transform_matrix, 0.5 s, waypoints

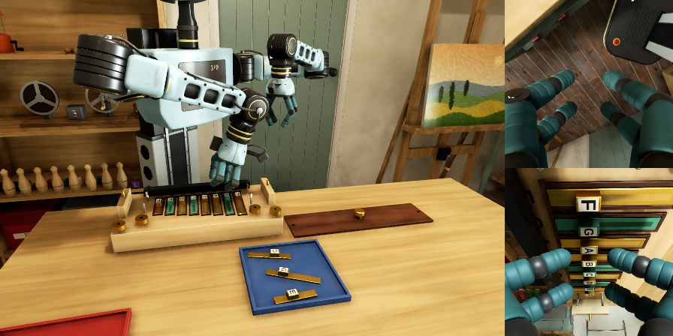R 365 -201 89, -24 -29 -93, 77 -64 0, 28, tips 19 -22 109, 19 23 108, -19 22 109, -19 -22 109. L 331 111 191, 0 0 -100, -96 -27 0, 26, tips 19 21 131, 19 -21 131, -19 -21 131, -19 20 131. Base. Camera 863 -678 442, -58 71 -40, 78 63 1
right matrix: 0.596 0.765 -0.242 0.365 0.709 -0.643 -0.288 -0.201 -0.376 0.000 -0.927 0.089; gripper: 0.028; thumb: 0.019 -0.022 0.109; index: 0.019 0.023 0.108; middle: -0.019 0.022 0.109; ring: -0.019 -0.022 0.109
left matrix: 0.273 -0.962 0.002 0.331 -0.962 -0.273 0.000 0.111 0.000 -0.002 -1.000 0.191; gripper: 0.026; thumb: 0.019 0.021 0.131; index: 0.019 -0.021 0.131; middle: -0.019 -0.021 0.131; ring: -0.019 0.020 0.131
base: 0.000 0.000 0.000

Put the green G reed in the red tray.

right matrix: 0.596 0.765 -0.242 0.366 0.709 -0.643 -0.288 -0.201 -0.376 0.000 -0.927 0.054; gripper: 0.027; thumb: 0.019 -0.022 0.110; index: 0.019 0.022 0.109; ring: -0.019 -0.022 0.110
left thumb: 0.019 0.022 0.131; middle: -0.019 -0.020 0.130
